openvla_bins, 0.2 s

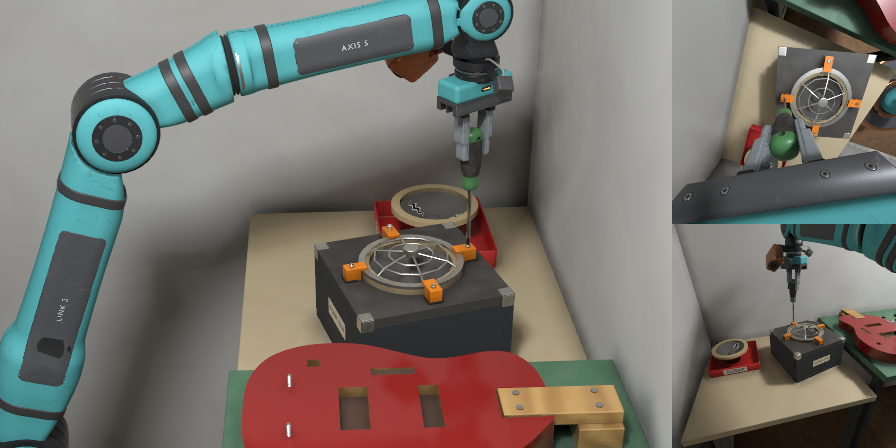R 212 -117 1736, 2 88 47, -82 29 -50, 31. Base. Camera 1814, -2 -88 -47

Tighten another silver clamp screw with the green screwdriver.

128 129 128 129 202 168 52 128 128 128
